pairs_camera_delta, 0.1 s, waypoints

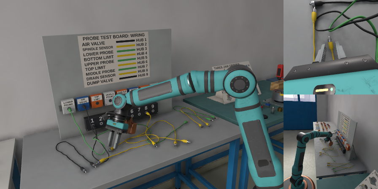R -147 256 1065, -22 97 -8, -80 -14 58, 31. Base. Camera 582, -5 -95 -30

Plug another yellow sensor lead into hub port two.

position x=+1 y=+8 z=+3 | base forward=+0 left=-1 turn_left=+0.0
